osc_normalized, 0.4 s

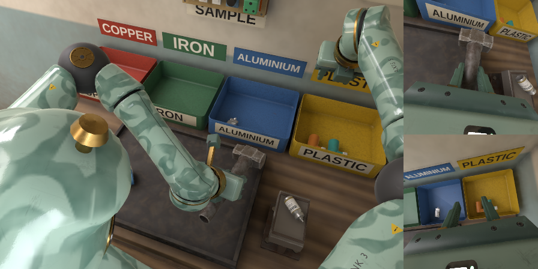R 736 -218 253, 50 7 -86, 16 -99 1, 48. L 473 -86 86, 68 -19 -71, -9 -98 17, 30. Base. Camera 86 -189 711, 58 29 -76, 45 -89 0

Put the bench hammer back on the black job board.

[0.000, 0.000, 0.000, 0.000, 0.000, 0.000, 0.12, 0.042, 0.055, -0.223, 0.198, -0.134, 0.256, 1.00, 0.000, 0.000, 0.000]
